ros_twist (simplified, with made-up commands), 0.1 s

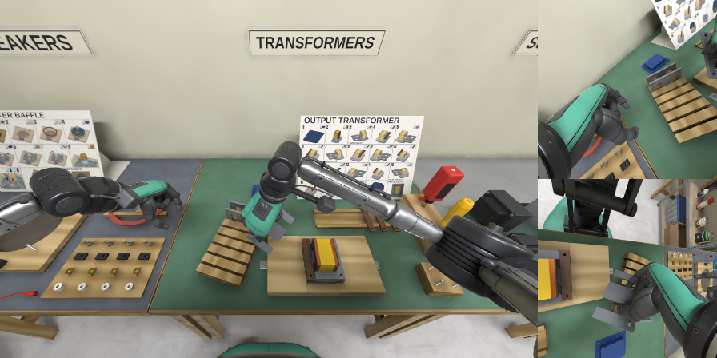R 385 -3 138, 43 -13 -90, -67 62 -41, 20, tips 15 23 125, 15 71 126, 6 45 63, -10 43 56, -22 42 51. L 397 244 169, -4 -17 -98, -97 26 -1, 26, tips 15 -18 125, 15 -75 126, 6 -43 74, -10 -40 66, -22 -39 60. Base. Head 0 42. Camera 100 0 584, 72 0 -70, 0 -100 0

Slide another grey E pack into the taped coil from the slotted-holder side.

right_twist: {linear: {x: -0.030, y: -0.047, z: -0.007}, angular: {x: -0.36, y: 0.45, z: 0.42}}
right_gripper: {position: 0.005}
right_thumb: {thumb_x: 0.000, thumb_y: 0.000, thumb_z: 0.000}
right_index: {index_x: 0.000, index_y: 0.000, index_z: 0.000}
right_middle: {middle_x: 0.000, middle_y: 0.000, middle_z: 0.000}
right_ring: {ring_x: 0.000, ring_y: 0.000, ring_z: 0.000}
right_little: {little_x: 0.000, little_y: 0.000, little_z: 0.000}
left_twist: {linear: {x: 0.000, y: 0.000, z: 0.000}, angular: {x: 0.00, y: 0.00, z: 0.00}}
left_gripper: {position: 0.026}
left_thumb: {thumb_x: 0.000, thumb_y: 0.000, thumb_z: 0.000}
left_index: {index_x: 0.000, index_y: 0.000, index_z: 0.000}
left_middle: {middle_x: 0.000, middle_y: 0.000, middle_z: 0.000}
left_ring: {ring_x: 0.000, ring_y: 0.000, ring_z: 0.000}
left_little: {little_x: 0.000, little_y: 0.000, little_z: 0.000}
cmd_vel: {linear: {x: 0.000, y: 0.000}, angular: {z: 0.00}}
head: {pan: 0.00, tilt: 0.00}
